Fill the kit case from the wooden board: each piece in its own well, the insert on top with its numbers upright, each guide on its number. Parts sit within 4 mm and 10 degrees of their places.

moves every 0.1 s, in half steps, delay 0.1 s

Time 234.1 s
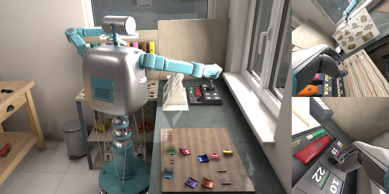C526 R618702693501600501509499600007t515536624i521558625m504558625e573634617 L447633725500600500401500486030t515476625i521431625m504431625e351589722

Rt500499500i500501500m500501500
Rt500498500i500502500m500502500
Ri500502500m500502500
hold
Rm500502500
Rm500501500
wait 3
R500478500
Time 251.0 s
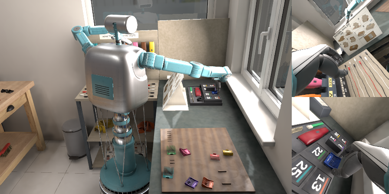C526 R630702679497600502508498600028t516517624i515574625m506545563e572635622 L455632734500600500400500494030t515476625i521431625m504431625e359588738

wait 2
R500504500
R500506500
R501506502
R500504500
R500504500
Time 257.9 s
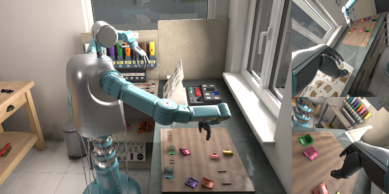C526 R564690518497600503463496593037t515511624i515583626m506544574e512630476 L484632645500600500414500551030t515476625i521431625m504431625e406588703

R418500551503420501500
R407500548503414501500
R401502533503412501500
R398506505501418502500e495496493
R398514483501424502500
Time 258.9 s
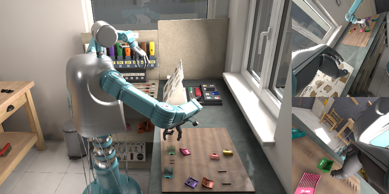C526 R523702523493600500400493501037t515511624i515583626m506544574e510634475 L484633645500600500414500551030t515476625i521431625m504431625e406588702

hold
hold
hold
R500514500
R501530502
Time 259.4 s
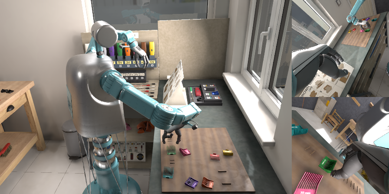C526 R523705523493600500400493501037t515511624i515583626m506544574e510635476 L484632645500600500414500551030t515476625i521431625m504431625e406588702

R501536502
R502530499
R500518500
hold
hold
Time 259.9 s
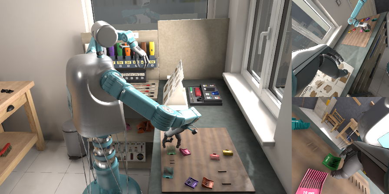C526 R523712523493600500400493501037t515511624i515583626m506544574e511638478 L484633645500600500414500551030t515476625i521431625m504431625e406588702

Rt500504500i500498500
Rt500506500i500496500
Ri500496500
Rt500504500i500495500
Rt500503500i500495500
Rt500503500i500494500
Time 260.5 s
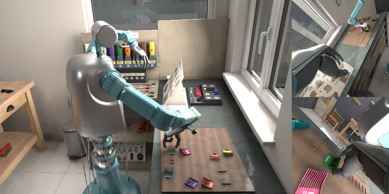C526 R523712523493600500400493501029t515517624i515578626m506544574e511638478 L484633645500600500414500551030t515476625i521431625m504431625e406588702

Rt500501500i500498499
Rt500505500i500495499m500500498
Rt501508499i501493499m500500497
Rm500500497
Rt501509499i501492499m500500497
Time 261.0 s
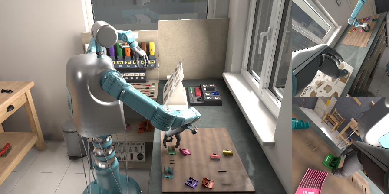C526 R523712523493600500400493501027t515518624i515576625m506544571e511638478 L484633645500600500414500551030t515476625i521431625m504431625e406588702

Rt500508499m500500497
Rm500500497
Rm500500497
hold
Rm500500497
hold
Rm500500497
R500488500
R500468500
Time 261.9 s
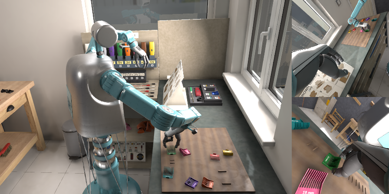C526 R523712523493600500400493501027t515518624i515576625m506544565e511638478 L484633645500600500414500551030t515476625i521431625m504431625e406588702

R504440501500504500500m500501499
R510416505500508500500e501464485
R526408514500520500500e506464492
R546416528498538501500e512474504
R565436540500554500500
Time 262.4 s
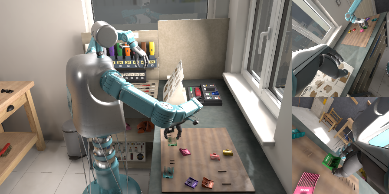C526 R527693525494600501401494511027t515518624i515576625m506545563e512630475 L484633645500600500414500551030t515476625i521431625m504431625e406588702

R581462547500564500500
R591482546500574500500
R597494540500580500500
R601500526502584499500
R603502510502586499500
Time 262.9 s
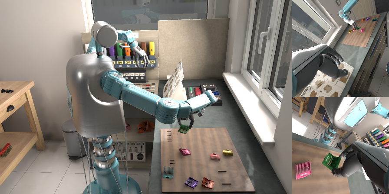C526 R549685537494600504427493568027t515518624i515576625m506545563e516631481 L484632645500600500414500551030t515476625i521431625m504431625e406588702

R592502497499576498500e503494501
R571502491499560498500
R543502491499538498500
R519504493
R506502498499504498500
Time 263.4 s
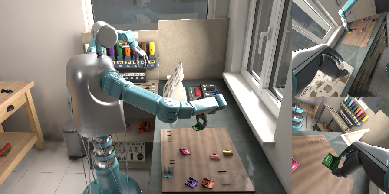C526 R568686536497600507472493596027t515518624i515576625m506545563e516630482 L484633645500600500414500551030t515476625i521431625m504431625e406588702

hold
hold
B501501501
B507505511
B517513527
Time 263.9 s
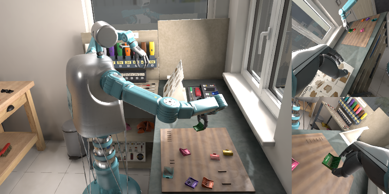C526 R568686536498600506472493596027t515518624i515576625m506545563e516630482 L484632645500600500414500550030t515476625i521431625m504431625e406588703

B528522544
B535528556
B537529559
B534526554
B526520542
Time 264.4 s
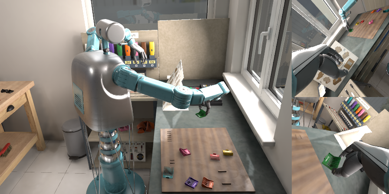C526 R581686585496600506455493589027t515518624i515576625m506545563e542630525 L478633676500600500406500534030t515476625i521431625m504431625e389588719

B515512525
B507505512
B511504516
B524509532
B537516549
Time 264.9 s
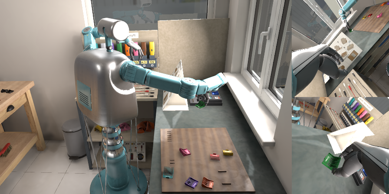C526 R584685608496600506447493584027t515518624i515576625m506545563e552630546 L473632689501600501403500525030t515476625i521431625m504431625e382588725

B544519558
B544519558
B538516550
B527511536
B513505518
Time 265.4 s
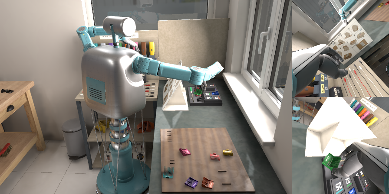C526 R589686662495600504431493572027t515518624i515576625m506545563e569630591 L464633719500600500400500505030t515476625i521431625m504431625e368588734

hold
hold
hold
hold
hold
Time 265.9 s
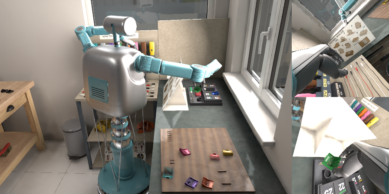C526 R588686665495600505430493571027t515518624i515576625m506545563e569630592 L463632721500600500400500503030t515476625i521431625m504431625e367588734

hold
hold
hold
R517500511500516500500
R537500521500536500500
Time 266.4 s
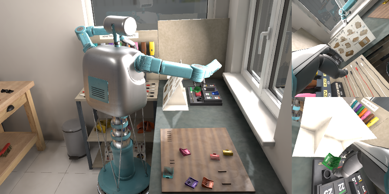C526 R589686666495600505431493572027t515518624i515576625m506545563e569630593 L463633721500600500400500503030t515476625i521431625m504431625e367588734

R561500533497558499500t501508499
R579500542497574499500
R586502545497582499500
R586510544500582500500
R570538534500566500500
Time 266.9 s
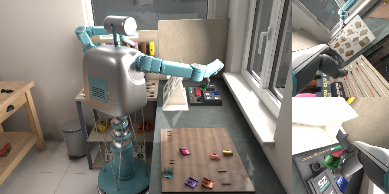C526 R607686675498600504482495598027t515518624i515576625m506545563e569631598 L463633721500600500400500503030t515476625i521431625m504431625e367588734

R547564524499546498500e496518531
R523568511499524498500
R508552504
R500530500
R500510500
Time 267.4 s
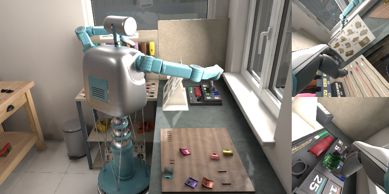C526 R615699680499600505511496599027t515518624i515576625m506545563e568635603 L463633721500600500400500503030t515476625i521431625m504431625e367588734

hold
hold
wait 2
R500504500
R500506500
R500506500
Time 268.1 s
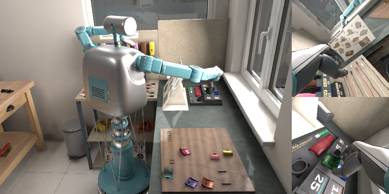C526 R615700680499600505511495599027t515518624i515576625m506545563e568636604 L463633721500600500400500503030t515476625i521431625m504431625e367588734

R500506500
R500506500
R500506500
hold
hold
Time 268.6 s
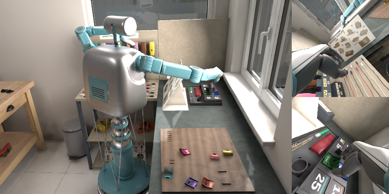C526 R615702680499600505511495599027t515518624i515576625m506545563e568637604 L463633721500600500400500503030t515476625i521431625m504431625e367588734

hold
Rt500504500i500496500
Rt499500500i500499500
Rt500499500i500501500
Rt500498500i500502500
Rt500498500i500502500
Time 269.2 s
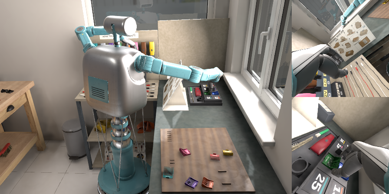C526 R615702680499600505511495599030t515516625i515577626m506545563e568637604 L463633721500600500400500503030t515476625i521431625m504431625e367588734

Ri500502500
Rm500499502
Rm500499506
Rm500498507
Rm500499507
Rm500500505
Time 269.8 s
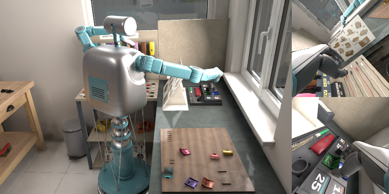C526 R615702680499600505511495599031t515515625i515579625m506543569e568637604 L463633721500600500400500503030t515476625i521431625m504431625e367588734

Rm500501504
hold
hold
R500482500
R503462501t500497500i500503500
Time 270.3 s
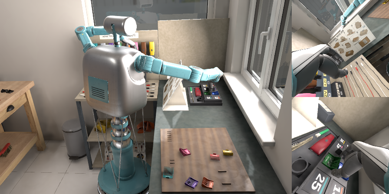C526 R615702680499600505511495599031t515515625i515579625m506543574e568637604 L463633721500600500400500503030t515476625i521431625m504431625e367588734

R506444500499510498500t500496500i500504500
R512440498499520498500
R522456490500526500500
R526484482500526500500
R519500487500518500500
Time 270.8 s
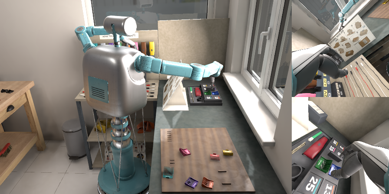C526 R619690678500600504525496597037t515511625i515583625m506544574e569630598 L462632721500600500400500503030t515476625i521431625m504431625e367588734

hold
hold
hold
B497499495
B490497483
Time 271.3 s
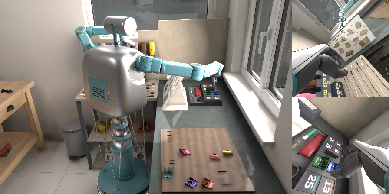C526 R620690677501600504530496595037t515511625i515583625m506544574e569630598 L462633721500600500400500503030t515476625i521431625m504431625e367588734

B480495466
B472494450
B466493440
B464492437
B466492441
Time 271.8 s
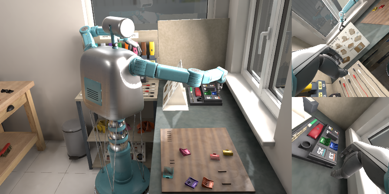C526 R621690634502600504545496589037t515511625i515583625m506544574e555630559 L472633703500600500402500520030t515476625i521431625m504431625e382588732

B473494451
B481496466
B491498484
B495497490
B490493479
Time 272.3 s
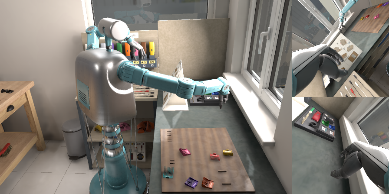C526 R615690599502600504557495582037t515511625i515583625m506544574e543630537 L478632687500600500406500533030t515476625i521431625m504431625e391588728

B481488460
B472484445
B468481438
B468481438
B472483445
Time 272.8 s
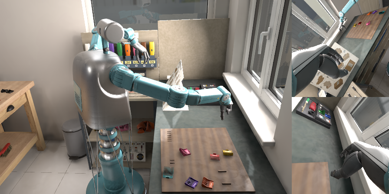C526 R608690558503600503569496572037t515511625i515583625m506544574e527630509 L485632667500600500412500547030t515476625i521431625m504431625e405588721

B478487457
B487493474
hold
R502500506
hold
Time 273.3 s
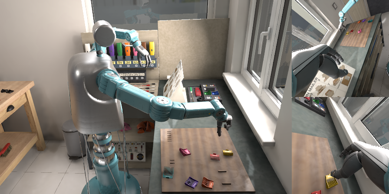C526 R595690524503600503578495562037t515511625i515583625m506544574e509630486 L488632648500600500419500558030t515476625i521431625m504431625e417588712

hold
hold
hold
hold
R502500476500516500500
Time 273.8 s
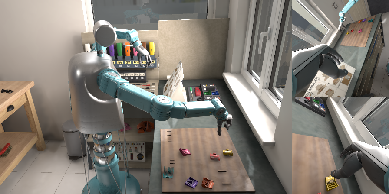C526 R596690525503600503578496563037t515511625i515583625m506544574e509630487 L489633649500600500419500558030t515476625i521431625m504431625e417588713

R504500447497534499500
R507500419497552499500
R509500401497568499500
R507500389496578499500
R503500389496582499500
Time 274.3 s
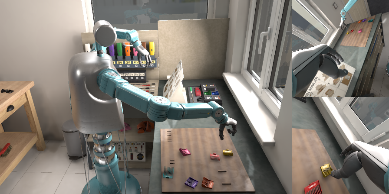C526 R597690506504600499597496525037t515511625i515583625m506544574e504627479 L489633648500600500419500558030t515476625i521431625m504431625e417588713

R498498388496586501500
R492498390494590502500
R480500397492594503500e506494506
R467500408493594505500e510494511
R452500419495596504500
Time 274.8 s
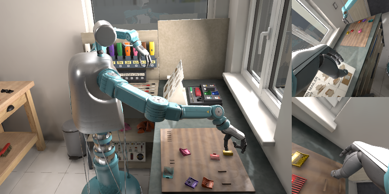C526 R594690478499600493586497449037t515511625i515583625m506544574e504626479 L489633648500600500419500558030t515476625i521431625m504431625e417588713

R437500436496596506500
R419502451498596507500
R404502462498594507500
R394510470500592506500
R394522476502588506500
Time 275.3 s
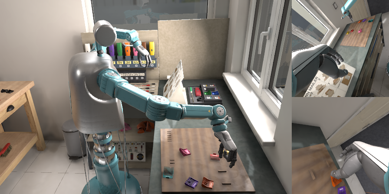C526 R575690463490599496518498402037t515511625i515583625m506544574e503626478 L489633648500600500419500558030t515476625i521431625m504431625e417588713

R403546479502578506500e491512493
R422568485502562506500e496520501
R452570492501538504500e503526509
R478558497501518502500
R492532501
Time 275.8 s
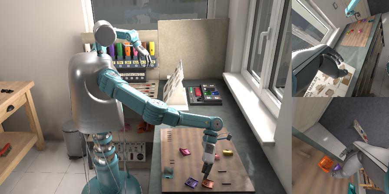C526 R556704458487599503465499406037t515511625i515583625m506544574e502631478 L489633648500600500419500558030t515476625i521431625m504431625e417588713

R498512501
R501502502
hold
hold
R501514502
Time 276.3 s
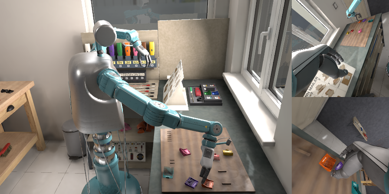C526 R555706459487599503464499407037t515511625i515583625m506544574e502632479 L489633648500600500419500558030t515476625i521431625m504431625e417588713

R501528502
R500534500
R502530499
R500520500
hold
